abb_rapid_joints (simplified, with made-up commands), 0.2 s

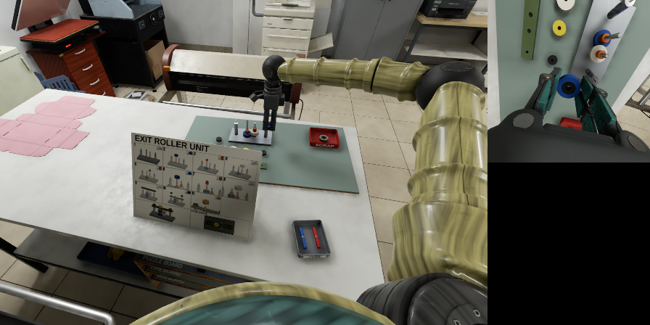R joints 101 58 69 87 97 78 -30, 807 -458 143, -1 0 -100, 85 -53 -1, 36. Torso joints 817. Base. Head -24 46. Camera 124 -34 726, 64 -28 -72, -41 -91 0
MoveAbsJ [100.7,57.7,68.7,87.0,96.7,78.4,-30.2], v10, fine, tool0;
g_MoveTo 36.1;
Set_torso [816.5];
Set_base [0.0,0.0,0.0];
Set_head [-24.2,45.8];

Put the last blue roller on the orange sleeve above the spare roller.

MoveAbsJ [99.6,52.1,69.4,80.6,98.1,78.4,-31.2], v300, fine, tool0;
g_MoveTo 0.0;
Set_head [-24.1,45.7];
